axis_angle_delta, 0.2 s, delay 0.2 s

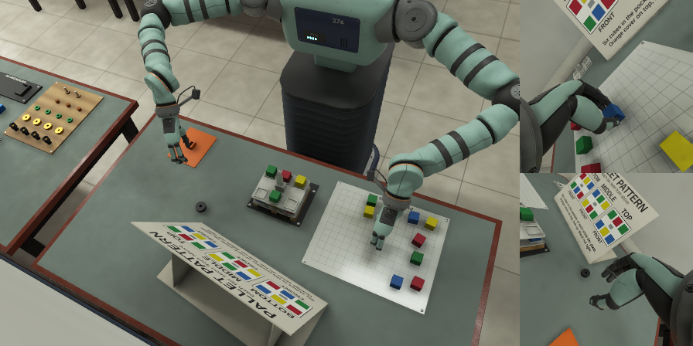R 560 -248 149, -5 14 -99, 94 33 0, 38, tips 12 13 105, 18 64 105, 3 64 105. L 551 312 41, 0 0 -100, -100 -1 0, 19, tips 13 -24 104, 17 -55 105, 3 -55 105. Base. Camera 1024 313 1008, -46 -32 -83, -43 89 -11

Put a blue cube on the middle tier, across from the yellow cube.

right position: 0.0 0.0 0.0; gripper: 3.9; thumb: 0.0 0.0 0.0; index: 0.0 0.0 0.0
left position: 0.1 -5.9 3.2; rotation: 0.04 1.00 0.08 0.1; gripper: 0.5; thumb: 0.1 -1.3 -0.4; index: 0.1 0.9 -0.3; middle: 0.0 0.5 -0.2
base: 0.0 0.0 0.0
